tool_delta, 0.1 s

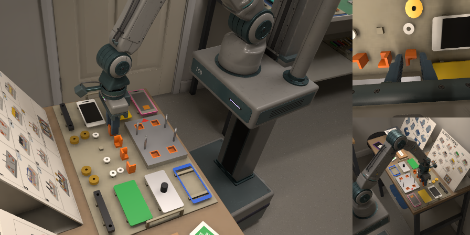R -89 708 734, 0 100 -1, -46 1 89, 30. Base. Camera 746, 9 66 75, 99 -14 0

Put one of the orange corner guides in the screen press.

R500500506500500499500 B500500500
